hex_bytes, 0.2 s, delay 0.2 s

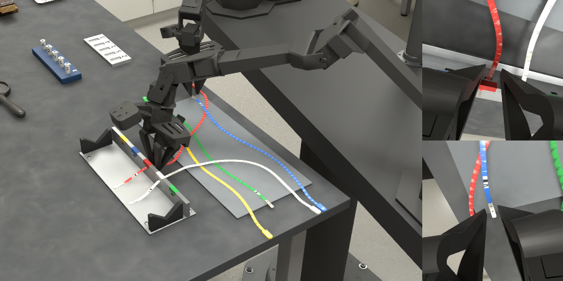R -37 832 1349, 0 100 0, -83 0 -56, 16. L -107 825 1055, -19 97 -14, 57 0 -82, 21. Camera 859, 0 59 81, 100 -1 0

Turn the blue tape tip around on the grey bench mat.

7FF80080E800800800C098999607307BC83E65CB6F
